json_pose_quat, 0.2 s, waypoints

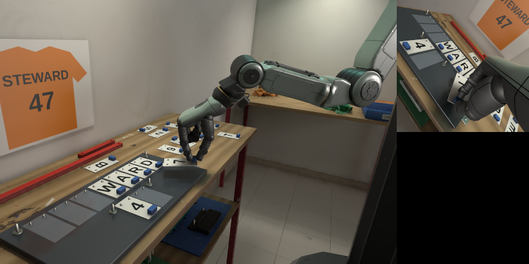R 705 -63 74, -1 0 -100, 93 -36 -1, 0, tips 19 41 148, 22 66 151, 8 54 75, -14 52 67. Base. Camera 916 589 381, -30 -89 -33, -95 30 6
{"arm": {"position": [0.705, -0.063, 0.074], "rotation": [0.003, -0.826, -0.564, 0.002], "gripper": 0.000, "thumb": [0.019, 0.041, 0.148], "index": [0.022, 0.066, 0.151], "middle": [0.008, 0.054, 0.075], "ring": [-0.014, 0.052, 0.067]}, "base": [0.000, 0.000, 0.000]}

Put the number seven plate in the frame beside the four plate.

{"arm": {"position": [0.744, -0.017, 0.074], "rotation": [-0.001, -0.865, -0.501, 0.001], "thumb": [0.021, 0.054, 0.145], "index": [0.024, 0.053, 0.145], "middle": [0.008, 0.054, 0.076], "ring": [-0.014, 0.051, 0.068]}}
